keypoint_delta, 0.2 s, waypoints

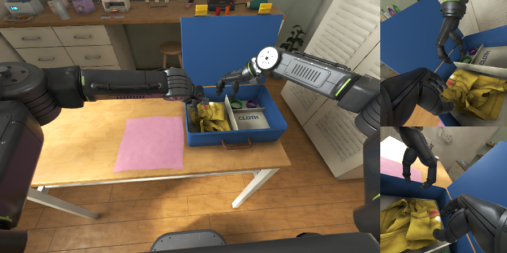R 137 414 482, -12 99 -8, -81 -5 58, 34, tips 13 17 104, 18 62 105, 4 64 105, -10 64 102, -23 66 92. L 30 414 423, 13 99 5, -35 9 -93, 30, tips 12 -18 105, 17 -61 105, 3 -60 105, -10 -61 102, -23 -62 92. Base. Camera 541, 0 79 62, 100 0 0

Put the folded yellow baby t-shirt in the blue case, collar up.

R500500500504500497496499502t500499501i500500500m500499500r500500500l500500500 L500500500499501495502501503t500501500i500501500m500501500r500501500l500500500 B500500500
